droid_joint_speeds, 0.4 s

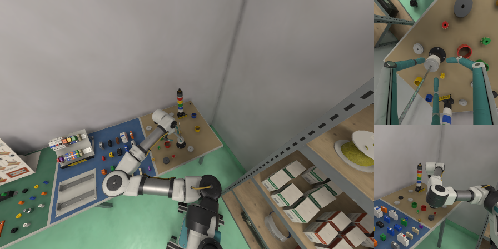R joints 106 -19 80 129 68 81 93, 335 -526 125, -22 -17 -96, 89 -43 -13, 67, tips 0 -40 199, 34 20 199, -35 21 199. Torso joints 235. Base. Head -74 53. Camera 129 -78 949, 17 -58 -80, -96 -28 0

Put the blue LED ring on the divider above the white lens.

[0.07, -0.10, 0.07, -0.14, 0.11, 0.01, -0.05, 0.61, 0.000, 0.000, 0.000, 0.000, 0.000, 0.000, 0.000, 0.000, 0.000, -0.003, 0.000, 0.000, 0.000, 0.00, 0.00]
